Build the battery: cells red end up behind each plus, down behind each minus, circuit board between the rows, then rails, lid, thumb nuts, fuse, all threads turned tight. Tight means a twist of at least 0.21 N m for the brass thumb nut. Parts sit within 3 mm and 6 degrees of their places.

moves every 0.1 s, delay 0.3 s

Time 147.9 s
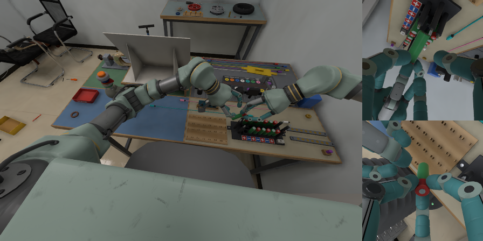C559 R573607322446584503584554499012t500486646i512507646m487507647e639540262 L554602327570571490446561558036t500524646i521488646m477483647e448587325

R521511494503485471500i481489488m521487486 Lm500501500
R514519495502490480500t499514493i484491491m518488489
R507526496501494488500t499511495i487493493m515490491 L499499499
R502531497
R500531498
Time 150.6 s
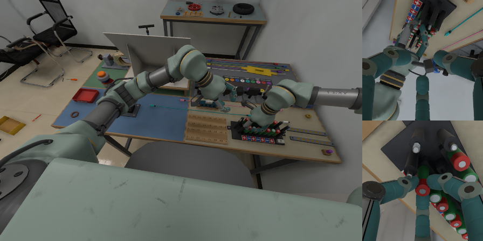C559 R587633319500600500596500529012t500486646i512507646m487508647e632542276 L549596328570571490446561558033t500524646i521488646m478487647e445584326

Rt499515492i482489488m520486486
Rt499515492
hold
R499499499
hold
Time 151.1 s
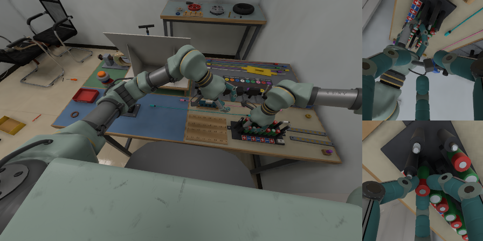C559 R587633319500600500596500529012t500487646i512507646m487508647e632542276 L549596328570571490446561558033t500524646i521488646m478487647e445584326

hold
hold
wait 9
Rt499509496i490494494m512492493 L485498499501500506500
Rt500501500i499499500m501499500 L470498499502500513500
Rt500499500i501501500m499501500 L452497498503500522500
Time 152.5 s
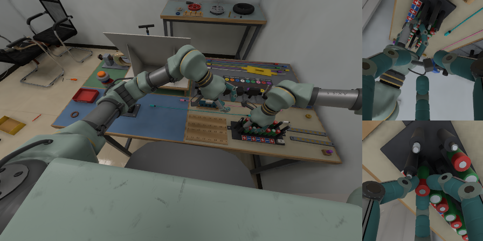C559 R588633319500600500596500529012t500486646i512507646m487507647e633542275 L549596328570571490446561558033t500524646i521488646m478487647e445584326

Rt500497500i502501500m498501500 L441497497504500528500
R498498500m498500499 L432496497504500532500
R497496501t500497500 L430497498505500534500
R497489501t500497500 L432498498504500533500
R497481501t500496501 L439498498504500530500
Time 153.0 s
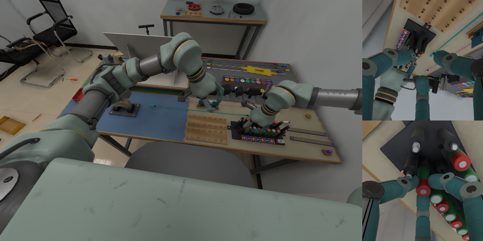C559 R588633318500600500596500529017t500486646i514509647m484510647e633542275 L527596327542590494430537561033t500524646i521488646m478487647e436566331

R495472503500503500500t500496501 L454498498503500522500
R492467507500509500500t500495501i504502500m497502500 L470498498502500515500
R483471515500521500500 L485499499
R473480525500534500500i504502500
R463491535500546500500 L498499499500500501500
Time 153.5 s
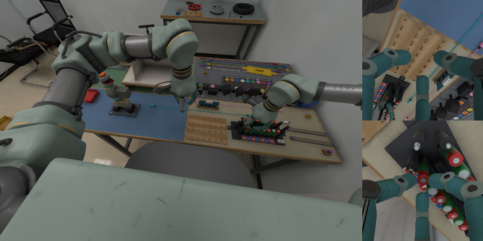C559 R586624320500600500597500525021t500481646i515509646m483509646e633537275 L502596327503600500421502562033t500524646i521488646m478487647e431547333

R457499541500553499500
R455503543500556499500 L499499499
R455504542500557500500
R455503542501558500500
R455503542501558500500
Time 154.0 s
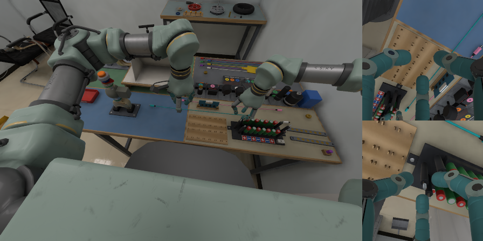C559 R571620336500600499590499457027t500478647i519511646m481511647e620539291 L501596327500600500421500562033t500524646i521488646m478487647e432546333

R455504542501557500500
R457505541501555500500
R463504535501547500500
R471502527501537500500
R483500515501522500500
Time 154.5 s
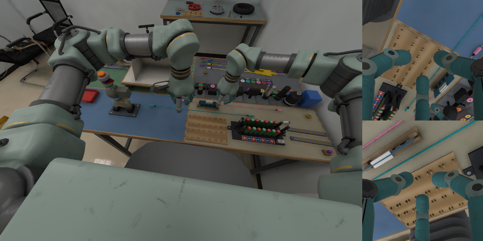C559 R550623356500600499522499402027t500478647i519511646m481511647e599547307 L501596327500600500421500562033t500524646i521488646m478487647e432546333

R492499506501511500500
hold
R500499499500501500500
hold
hold
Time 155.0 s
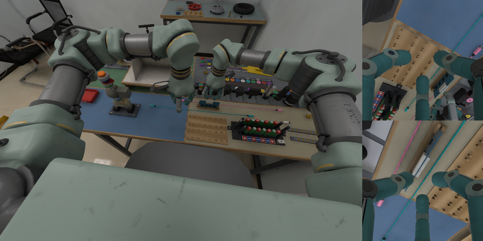C559 R543624363500600500486500401027t500478647i519511646m481511647e589550312 L501596327500600500421500562033t500524646i521488646m478487647e432546332

hold
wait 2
R501498498
L501499498
hold
hold
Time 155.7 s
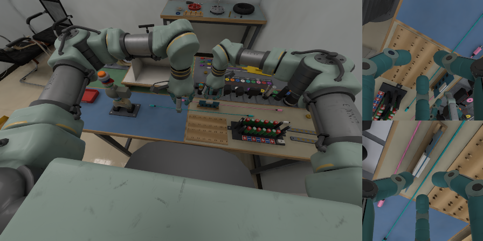C559 R543624363500600500486500401027t500478647i519511646m481511647e589550312 L501596327500600500421500562033t500524646i521488646m478487647e432546332

hold
R501505499
R501512498
R501521498
R501524498
R501523498
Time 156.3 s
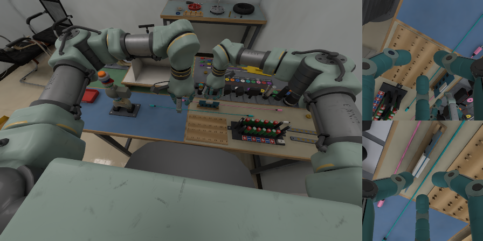C559 R543625363500600500486500401027t500478647i519511646m481511647e589551312 L501596327500600500421500562033t500524646i521488646m478487647e432546333

R500518498
R500511498
R500506498
R500502499
hold
